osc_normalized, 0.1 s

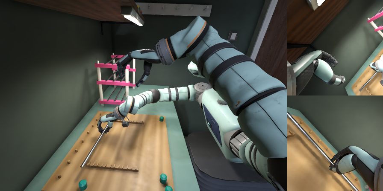R 690 38 61, 21 -1 -98, 98 -2 21, 8, tips 12 32 104, 19 54 106, 3 52 106. L 541 170 385, 42 -7 -90, -89 16 -43, 40, tips 13 -11 105, 17 -64 105, 4 -65 106. Base. Camera 483 554 512, 4 -90 -42, -100 -6 4

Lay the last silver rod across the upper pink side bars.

[0.000, 0.000, 0.000, 0.000, 0.000, 0.000, 1.00, 0.000, 0.000, 0.000, 0.000, 0.000, 0.000, 0.000, 0.000, 0.000, 0.000, 0.000, 0.000, 0.000, 0.000, 0.000, -0.01, 0.000, 0.000, 0.000, 0.000, 0.000, 0.000, 0.000, 0.000, 0.000, 0.000, 0.000, 0.000]
